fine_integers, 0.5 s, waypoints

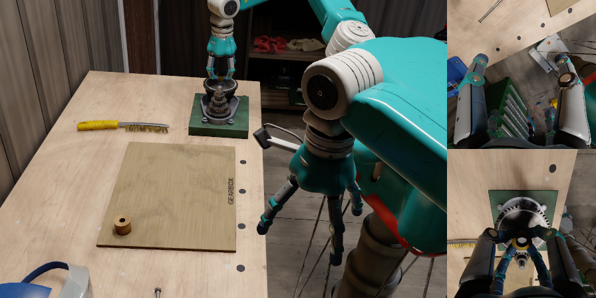R 296 -525 1018, 0 0 -100, -44 90 0, 24, tips 0 -18 122, 19 0 122, 0 20 122, -19 0 122. L 389 229 1183, 0 0 -100, 0 -100 0, 126, tips 0 73 123, 73 0 123, 0 -73 123, -73 0 123. Camera 655 617 1628, -26 -76 -59, -96 28 5
29557,-52489,101806,7012,-30581,-55,2432,0,-1808,12237,1913,0,12183,0,1964,12243,-1872,0,12211,38880,22888,118251,-31415,-8,22,12610,0,7273,12312,7278,0,12309,0,-7278,12309,-7280,0,12308

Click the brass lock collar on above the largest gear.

29612,-52489,101454,7007,-30588,-52,940,0,947,10341,-1662,0,9519,0,-1854,9313,1813,0,9413,38904,22893,118241,-31415,-17,38,12610,0,7273,12311,7278,0,12309,0,-7278,12309,-7280,0,12308
